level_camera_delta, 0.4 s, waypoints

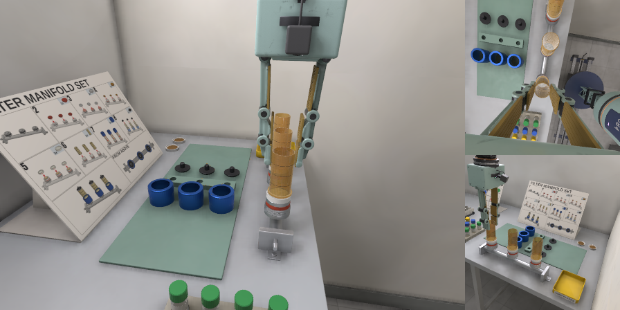R 97 200 446, 0 100 0, 99 0 -14, 41. Camera 389, 1 43 90, 100 -2 0

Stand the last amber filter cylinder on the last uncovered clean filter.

R500503500500500500497
